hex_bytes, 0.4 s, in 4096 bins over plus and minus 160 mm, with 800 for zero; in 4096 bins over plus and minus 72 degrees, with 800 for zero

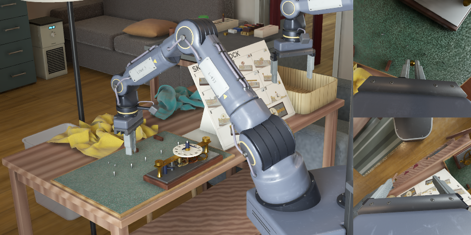R 341 584 1760, 0 100 0, -96 0 -28, 110. L -172 778 1676, 0 100 0, -39 0 -92, 13. Base. Camera 1632, -1 37 93, 100 4 0

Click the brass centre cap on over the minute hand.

800800800800800800000BC47915E97F87FE801FFF800800800
